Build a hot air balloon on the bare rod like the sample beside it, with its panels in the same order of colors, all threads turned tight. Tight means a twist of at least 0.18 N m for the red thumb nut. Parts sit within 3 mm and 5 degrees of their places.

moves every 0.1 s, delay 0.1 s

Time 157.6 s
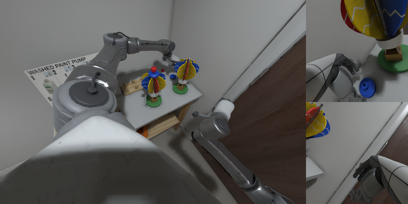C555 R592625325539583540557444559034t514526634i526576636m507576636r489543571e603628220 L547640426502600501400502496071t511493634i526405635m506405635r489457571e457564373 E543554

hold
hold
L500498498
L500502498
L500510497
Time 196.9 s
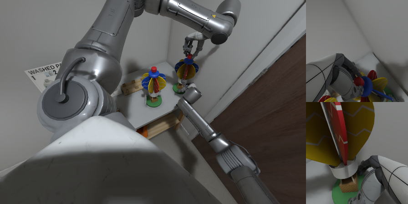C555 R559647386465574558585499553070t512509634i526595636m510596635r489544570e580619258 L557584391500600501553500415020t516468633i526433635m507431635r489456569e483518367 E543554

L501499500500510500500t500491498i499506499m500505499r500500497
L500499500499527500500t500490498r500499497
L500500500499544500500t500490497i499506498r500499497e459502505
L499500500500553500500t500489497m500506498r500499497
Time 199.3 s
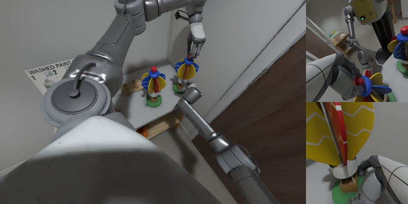C555 R559647386465573558585499553070t512509634i526595636m510596635r489544570e580619258 L557584392501600500476500597019t516467634i526432636m506431635r489454560e481535372 E543554

L501500500500500500500t499488497
Lt499488496
Lt499488496
Lt499488496
Lt499491498i499506498m500506498
L501500499500499501500t500497499i500502499m500502499
L502499499500497501500t500501500i500499500m500499500
L502499500500490501500
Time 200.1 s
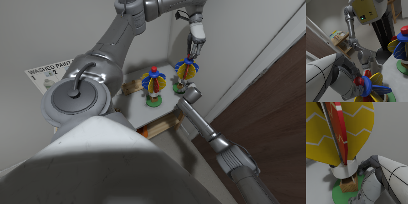C555 R559647386465573558585499553070t512509634i526595636m510596635r489544570e580619258 L557584392500600500475500597020t516468634i526432635m506430635r489454560e481535372 E543554

L501500500500480501500i500499500m500499500
L500500499500463500500t500501500i500499500m500499500
L500500499500449500500t500503500i499497500m500497500e446487500
L499499499500441499500t499504500i499497500m500497500
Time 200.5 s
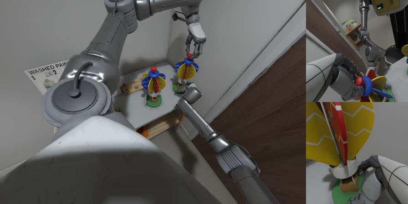C555 R559647386464573558585499553070t512509634i526595636m510596635r489544570e580619258 L557585392499600501441499581024t515469634i526429636m506429635r489454560e473534373 E543554

L499499499500440499500t500503500
L500499498500445499500t500501500i500497500r500502505e459476489
L501500498501450499500i500499500r500503507
L501500498501453499500r500503507
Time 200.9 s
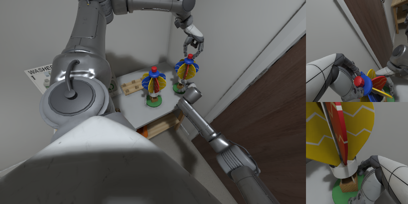C555 R559647386465574558585499553070t512510634i526595636m510596635r489544570e581619258 L557584392498600500403498523030t515472634i525426636m506426635r489454561e453525370 E543554

L501500498501454498500r500501506
L501500498500454499500r500500504
L501500498500450500500e508507504
L502500499501444500500t500501501r500500502
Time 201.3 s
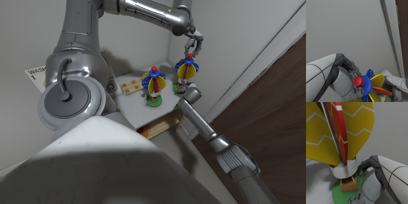C555 R559647386465573558585499553070t512510634i526595636m510596635r489544570e581619258 L557584391499600499413499451030t515472634i525426636m506426635r489457570e447520368 E543554

L502500500502440500500r500500501
L502500500502439500500e548496504
L502500500501439501500
L502499501501440501500e560489497
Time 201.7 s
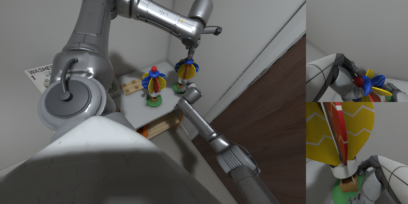C555 R559647386465573558585499553070t512509634i526595636m510596635r489544570e580619258 L557584391500600499467499406031t515473635i525426636m506426635r489457571e459521370 E543554

L501499500501444502500
L501499500501451502500e551494493
L501499499501468502500
L500499500501486502500
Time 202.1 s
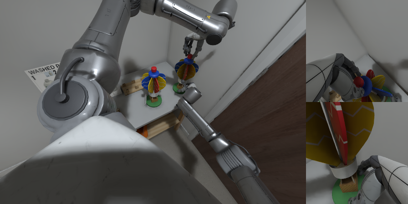C555 R559647386464573558585499553070t512509634i526595636m510596635r489544570e580619258 L557585391501600500548499412031t515473635i525426636m506426635r489457571e479518368 E543554

hold
hold
L501500499
hold
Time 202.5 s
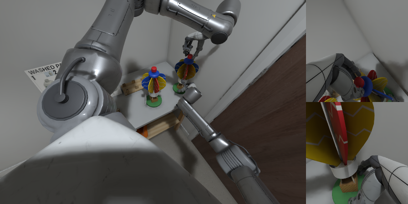C555 R559647386465574558585499553070t512509634i526595636m510596635r489544570e580619258 L557584391500600500553500415031t515473635i525426636m506426635r489457571e483518367 E543554

Lt501495500i500504500m500503500
Lt501493500i500507500m500505500
Lm500505500
Lt501494500i500502500m500506500
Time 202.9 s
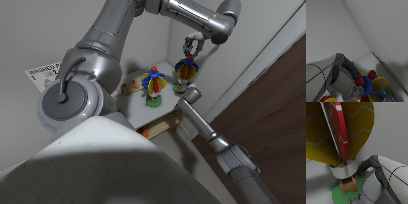C555 R559647386465573558585499553070t512509634i526595636m510596635r489544570e580619258 L557584391500600500553501415025t515470635i525429636m506428636r489457571e483518367 E543554

Lt500496499i500504499m500502499
Lt501491497i499506498m500504498r500499498
Lt501489496i499508497m500504497r500500497
Lt501489497i499507498m500505498r500500497
Lt501490497r500500497
Lt501490497r500500497
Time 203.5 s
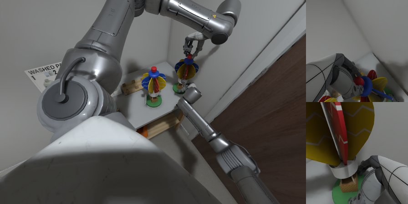C555 R559647386465574558585499553070t512509634i526595636m510596635r489544570e580619258 L557585391499600500553501415020t516467634i526431635m506430635r489457569e483518367 E543554

L501499500500501500500t501489497r500500497
L501499500500505500500t501489497r500499497
L500499500500515500500t501489497r500499497
L500500500499532500500t501490497r500499497
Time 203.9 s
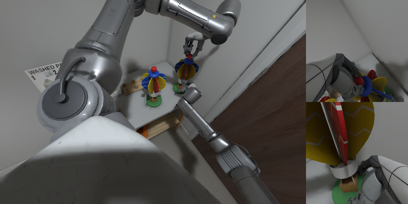C555 R559647386465574558585499553070t512509634i526595636m510596635r489544570e580619258 L557585391499600500551501414020t516467634i526431636m506430635r489456565e483518367 E543554

L500500501499547499500t501490497r500499497e457502505
L499499500499553499500t501489497m500505498
L499499500500555499500t501487496i499506498m500505498r500499498
L500500500500555499500t501485496i499507498m500506498r500499499e451507499
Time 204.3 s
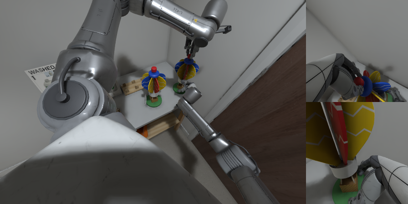C555 R559647386465574558585499553070t512510634i526595636m510596635r489544570e580619258 L557585391499600500496500400019t516467634i526432636m506431635r489455561e468518369 E543554

L500499500499555499500t501485496
L500499500499555499500t501485496m500505498
L500499501499554499500t501486496
L500499501499550499500t501486496i498507498m500506498
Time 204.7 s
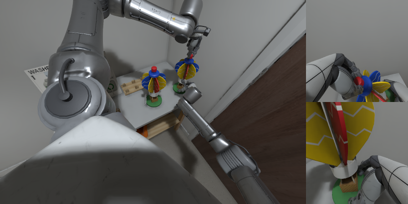C555 R559647386465574558585499553070t512509634i526595636m510596635r489544570e580619258 L557584391499600500427499432019t516467634i526432635m506431635r489454560e450521369 E543554

L500499502499547499500t501486496
L501499502499546500500t501486496
L501499502499545500500t501486496e517518509
L501499501499547500500t501486496
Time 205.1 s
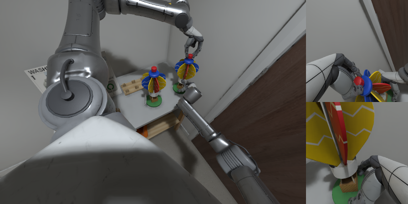C555 R559647386464573558585499553070t512509634i526595636m510596635r489544570e580619258 L557584391499600501401499485019t516467634i526432636m506431635r489454560e448522369 E543554

L501499501499551500500t501486496
L502499501499555500500t501486496
L502499501498555500500t501487496i498509497e557519506
L502499500498552501500t501487496
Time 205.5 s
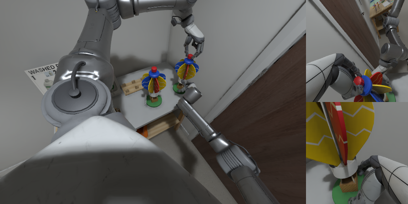C555 R559647386465573558585499553070t512510634i526595636m510596635r489544570e580619258 L557585392500600502414499551019t516466634i526431636m506431635r489454560e460532373 E543554

L502499500499547501500t501487496
L502499499499535501500t500487496e547501495
L502499499500518501500t500487496
L501498499t500487496
